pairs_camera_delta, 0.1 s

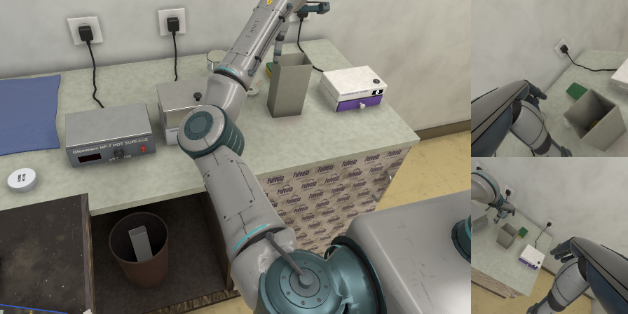R 408 -312 613, -4 74 67, -22 -66 72, 93, tips 15 -10 122, 21 103 119, 4 105 123, -13 105 119, -28 101 98. L 94 -284 911, -6 64 77, 8 77 -63, 64, tips 15 10 122, 15 -103 119, 6 -36 87, -8 -32 78, -19 -32 70. Camera 1439, 5 -68 -73

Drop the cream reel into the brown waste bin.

R: position x=+0 y=+0 z=+0 | L: position x=-18 y=+22 z=+28 rotation rx=-2.0 ry=+2.9 rz=+3.7 grip=+1 thumb thumb_x=+0 thumb_y=+0 thumb_z=+0 index index_x=+0 index_y=+0 index_z=+0 middle middle_x=+0 middle_y=+0 middle_z=-1 ring ring_x=+0 ring_y=+0 ring_z=-1 little little_x=+1 little_y=+0 little_z=+0
